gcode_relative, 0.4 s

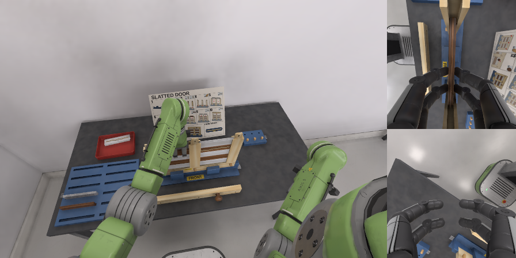R 300 -463 918, -5 -11 -99, -58 82 -6, 25, tips 18 -20 131, 18 20 131, -18 20 130, -18 -20 131. L 524 -13 960, 0 1 -100, 100 0 0, 5, tips 18 10 147, 18 -11 147, -18 -11 147, -18 10 146. Base. Head -9 52. Camera 107 -13 1636, 61 -9 -78, -15 -99 0

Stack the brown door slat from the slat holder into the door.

T1 G91 G1 X0.0 Y0.0 Z0.0 A0.0 B0.0 C0.0 S24.6
T2 G91 G1 X0.0 Y0.0 Z0.0 A0.0 B0.0 C0.0 S10.6
T2 M100 (thumb) 0.0 7.2 1.6
T2 M100 (index) 0.0 -10.0 2.5
T2 M100 (middle) 0.0 -9.1 2.4
T2 M100 (ring) 0.0 9.1 2.5
